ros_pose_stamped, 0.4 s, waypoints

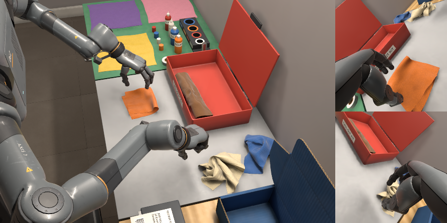R 557 -231 120, 8 4 -100, 88 46 9, 20, tips 17 21 124, 26 72 125, 6 44 75, -13 40 67. L 478 156 78, 7 -6 -100, -90 44 -9, 62, tips 17 -7 124, 27 -86 125, 6 -86 124, -13 -40 66. Base. Camera 300 -844 971, 20 67 -72, 96 -28 1
right_pose: {position: {x: 0.5568, y: -0.2306, z: 0.1200}, orientation: {x: 0.516, y: 0.855, z: 0.037, w: 0.025}}
right_gripper: {position: 0.0200}
right_thumb: {thumb_x: 0.0169, thumb_y: 0.0213, thumb_z: 0.1235}
right_index: {index_x: 0.0257, index_y: 0.0715, index_z: 0.1252}
right_middle: {middle_x: 0.0056, middle_y: 0.0440, middle_z: 0.0747}
right_ring: {ring_x: -0.0131, ring_y: 0.0404, ring_z: 0.0667}
left_pose: {position: {x: 0.4782, y: 0.1565, z: 0.0776}, orientation: {x: -0.529, y: 0.847, z: -0.044, w: 0.014}}
left_gripper: {position: 0.0620}
left_thumb: {thumb_x: 0.0169, thumb_y: -0.0074, thumb_z: 0.1236}
left_index: {index_x: 0.0271, index_y: -0.0858, index_z: 0.1248}
left_middle: {middle_x: 0.0056, middle_y: -0.0859, middle_z: 0.1243}
left_ring: {ring_x: -0.0131, ring_y: -0.0404, ring_z: 0.0664}
base: {forward: 0.0000, left: 0.0000, turn_left: 0.000}

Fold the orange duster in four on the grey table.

right_pose: {position: {x: 0.5568, y: -0.2305, z: 0.1198}, orientation: {x: 0.516, y: 0.855, z: 0.037, w: 0.025}}
right_gripper: {position: 0.0201}
right_thumb: {thumb_x: 0.0169, thumb_y: 0.0212, thumb_z: 0.1233}
right_index: {index_x: 0.0260, index_y: 0.0715, index_z: 0.1252}
right_ring: {ring_x: -0.0133, ring_y: 0.0405, ring_z: 0.0664}
left_pose: {position: {x: 0.4804, y: 0.1339, z: 0.0583}, orientation: {x: -0.657, y: 0.753, z: -0.005, w: -0.001}}
left_gripper: {position: 0.0622}
left_thumb: {thumb_x: 0.0170, thumb_y: -0.0080, thumb_z: 0.1235}
left_index: {index_x: 0.0268, index_y: -0.0853, index_z: 0.1248}
left_middle: {middle_x: 0.0056, middle_y: -0.0856, middle_z: 0.1243}
left_ring: {ring_x: -0.0135, ring_y: -0.0403, ring_z: 0.0665}
